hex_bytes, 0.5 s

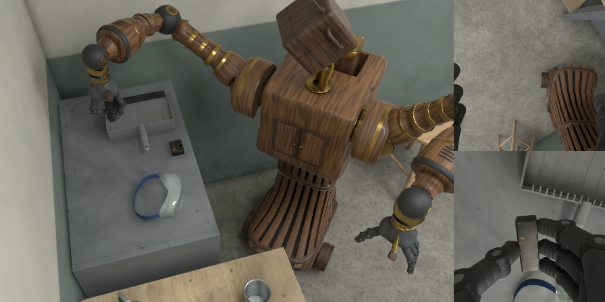R -379 1083 1063, -1 100 0, 83 1 55, 15, tips 0 -17 145, 23 15 147, 0 15 147, -23 15 146. L 444 1122 585, 0 100 0, -88 0 48, 126, tips 0 76 145, 23 -74 147, 0 -74 147, -23 -74 147. Camera 1259, 1 77 64, 100 -1 0

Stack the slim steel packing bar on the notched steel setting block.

3EEC657E78008007F6FF68008008008008008008008008008008008007F47FD8048008007FF000800800800800800800800800800800800800
